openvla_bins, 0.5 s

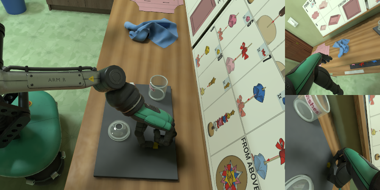R 38 134 569, 5 94 35, 98 -11 15, 6, tips 18 31 106, 19 58 108, 6 45 66, -10 42 59, -22 40 53. L -229 -384 735, -7 64 76, -94 22 -26, 96, tips 15 12 123, 21 -106 124, 4 -106 125, -13 -107 122, -28 -104 102. Camera 538, 6 -64 -76

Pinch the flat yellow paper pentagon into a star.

130 125 128 134 66 56 43 127 126 128 127 133 128 128 128 132 128 127 132 129 127 131 128 128 128 128 128 128 255 128 128 128 128 128 128 128 128 128 128 128 128 128 128 128
